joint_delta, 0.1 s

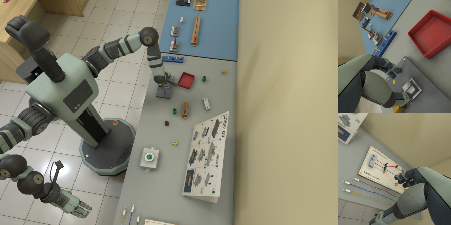R joints 164 57 43 105 71 -15 -47, 479 -343 387, 0 0 -100, 100 0 0, 81, tips 13 -10 103, 18 89 104, 3 90 105, -11 90 102. L joints 125 38 5 115 62 2 79, 325 470 65, -1 0 -100, 37 -93 -1, 42, tips 13 -12 105, 20 -66 106, 5 -65 105, -8 -35 51. Torso joints 754. Base. Camera 800 -204 1241, -26 37 -89, 83 55 -1

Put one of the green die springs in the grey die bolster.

R499499500499499500500500 L544506465473478521380506t500503500i500497500m500497500r500501504 B500500500
